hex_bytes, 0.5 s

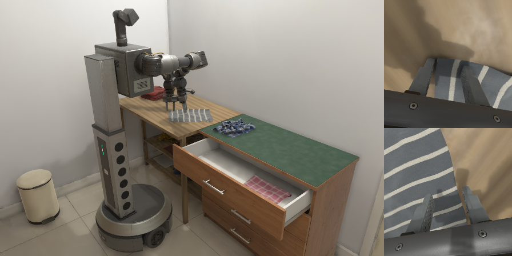R -62 798 2086, 16 99 -1, -8 0 -100, 45. L -189 877 2303, 1 100 0, 100 -1 -4, 43. Base. Camera 1670, -1 41 91, 100 2 0

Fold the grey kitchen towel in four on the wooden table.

6CD8097E97D37E0B469798008008008008008009C6800800800
